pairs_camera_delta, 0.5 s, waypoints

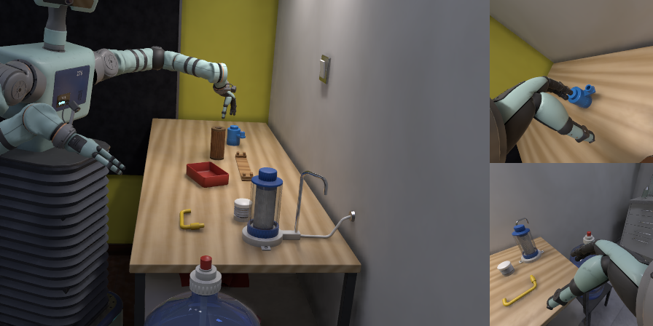R -333 0 1330, 56 50 66, 62 28 -73, 81, tips 12 -7 104, 18 87 105, 3 87 105. L -67 -199 2175, -7 95 30, -43 24 -87, 74, tips 13 4 105, 18 -83 106, 3 -82 106. Base. Camera 640, 7 -95 -31

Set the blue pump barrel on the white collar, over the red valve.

R: position x=+0 y=+0 z=+0 grip=-1 thumb thumb_x=+0 thumb_y=+0 thumb_z=+0 index index_x=+0 index_y=+0 index_z=+0 middle middle_x=+0 middle_y=+0 middle_z=+0 | L: position x=+23 y=+15 z=+121 rotation rx=+1.8 ry=-16.5 rz=-5.5 grip=-1 thumb thumb_x=+0 thumb_y=+0 thumb_z=+0 index index_x=+0 index_y=+0 index_z=+0 middle middle_x=+0 middle_y=+0 middle_z=+0 | base forward=+0 left=+0 turn_left=+0.0
